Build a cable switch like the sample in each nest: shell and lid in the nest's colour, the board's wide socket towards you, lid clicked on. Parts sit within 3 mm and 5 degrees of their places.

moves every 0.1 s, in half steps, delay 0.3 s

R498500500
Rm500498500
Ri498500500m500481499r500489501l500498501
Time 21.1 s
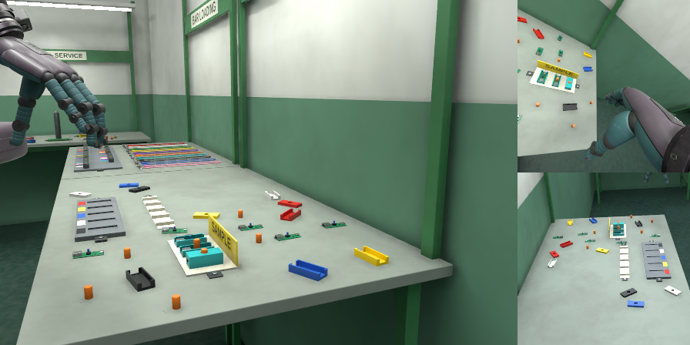C510 R434506399500600500600500495096t515488623i521606624m504606625r487607622l472604602e360396444

Ri496500500m500456485r500458494l502476507
Ri495500500m502445462r502437467l506446496
Rm502458456r503449447l507439468
Ri498500500m502482469r502476456l505461455
Rr501496479l501489465
Rm500499494l500501483
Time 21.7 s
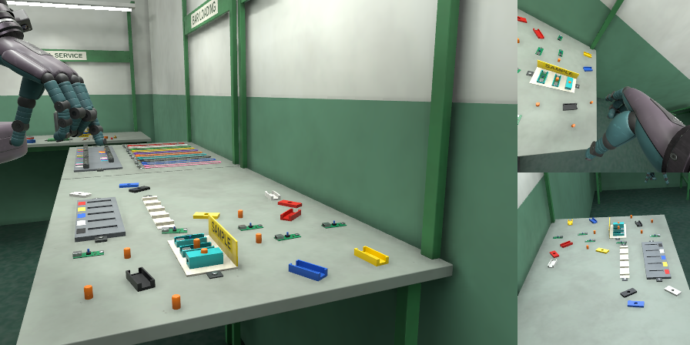C510 R434507399500600500600500495076t515488623i517605624m505553600r488551603l476563606e360396444

Rt500501500i500499500m500500495r500501495
R504512504500496500500t500511501i500489501r500501496l501500497
R514534508500488500500t500514501i500488501
R528568515500478500500t500514499i499485495
R541600521500468500500t500511493i500486488
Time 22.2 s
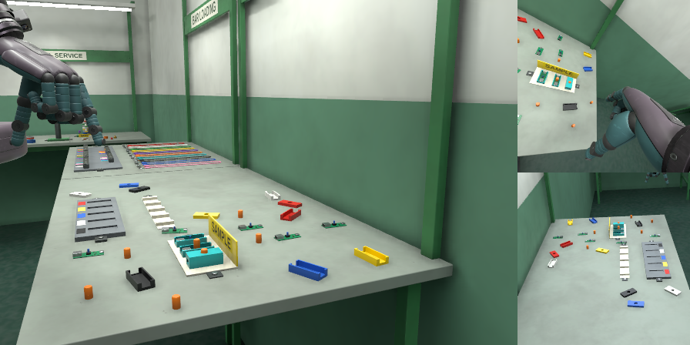C510 R434507399500600500600500495071t515488623i516605624m506543576r490540569l478539561e360396444

R551624527500460500500t500513485i500486483
R557638531500456498500t500511485i501491488
R559644533500454498500t500504491i501497494
R559646535500454498500t500502497i500499499
R557642533500454498500t501503498i500499500
